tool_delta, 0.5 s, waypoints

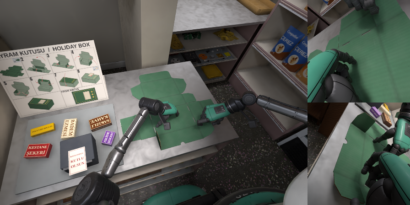R 289 661 348, -8 100 0, -99 -8 -13, 32, tips 15 14 108, 16 78 108, 6 44 74, -10 40 66, -21 39 60. L 108 685 383, 1 100 1, -85 1 -52, 73, tips 15 14 122, 15 -106 123, 6 -44 75, -10 -40 66, -22 -40 60. Base. Camera 696, 4 81 58, 100 -5 0

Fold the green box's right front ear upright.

R508553491499500500498t502504499i500501500m500500500r500501500l500500500 L500502515502501500483t501478504i501515504m499500499r500500501l500500500 B500500500
